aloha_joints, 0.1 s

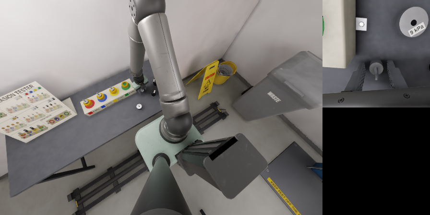R joints 11 41 15 127 -38 16 27, 431 12 19, 0 0 -100, 16 -99 0, 40. Torso joints 535. Base. Camera -20 120 755, 31 -20 -93, -53 -85 0
[0.199, 0.723, 0.258, 2.214, -0.660, 0.276, 0.476, 0.37, 0.535, 0.000, 0.000, 0.000]

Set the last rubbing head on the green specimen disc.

[0.198, 0.723, 0.258, 2.214, -0.660, 0.277, 0.476, 0.17, 0.535, 0.000, 0.000, 0.000]
